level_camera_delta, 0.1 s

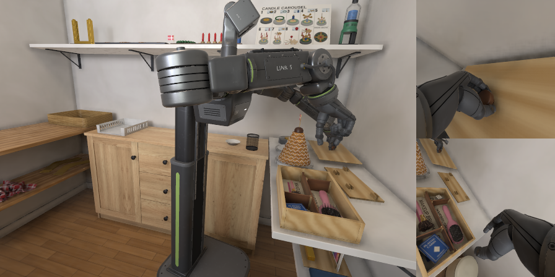R 322 140 520, 0 100 1, 99 0 14, 21, tips 12 16 104, 12 62 105, 5 37 62, -8 34 55, -18 33 50. L 779 373 1217, 0 100 -1, -83 -1 -56, 18, tips 13 -23 104, 20 -54 106, 6 -52 104, -8 -36 47, -18 -35 43. Base. Camera 422, 1 27 96, 100 -4 0

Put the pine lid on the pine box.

R499500499500500500500t500499500i500500500m500500500r500500500l500500500 L495461501500500500485t501486496i499509498m500505498r500500500l501501501 B500500500
